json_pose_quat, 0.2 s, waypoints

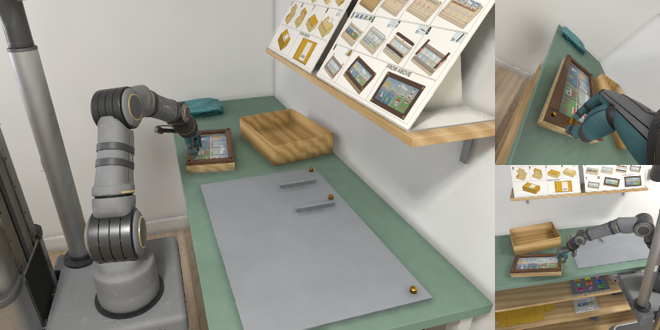R 272 512 79, 3 3 -100, 52 85 4, 2, tips 13 30 104, 13 51 105, 6 37 53. Base. Camera 183 -681 631, 20 87 -45, 97 -24 -3
{"arm": {"position": [0.272, 0.512, 0.079], "rotation": [0.008, 0.270, 0.963, 0.018], "gripper": 0.002, "thumb": [0.013, 0.030, 0.104], "index": [0.013, 0.051, 0.105], "middle": [0.006, 0.037, 0.053]}, "base": [0.000, 0.000, 0.000]}

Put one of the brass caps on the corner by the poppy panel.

{"arm": {"position": [0.261, 0.526, 0.072], "rotation": [0.004, 0.259, 0.965, 0.023], "gripper": 0.000, "thumb": [0.014, 0.043, 0.099], "index": [0.015, 0.037, 0.101]}}
